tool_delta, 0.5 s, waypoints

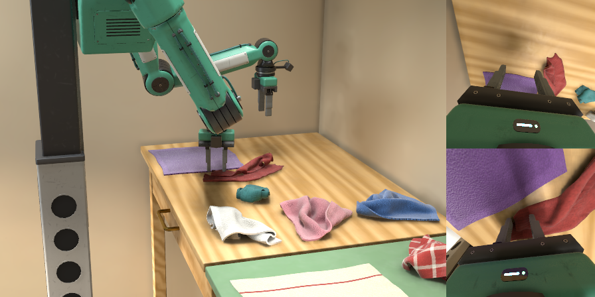R -21 677 1970, -1 100 -2, 100 0 -3, 38. L 144 543 2183, 0 100 0, 27 0 -96, 64. Base. Camera 846, 0 30 95, 100 0 0

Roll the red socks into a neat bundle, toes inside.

R501500509500500500499 L500499500 B500500500
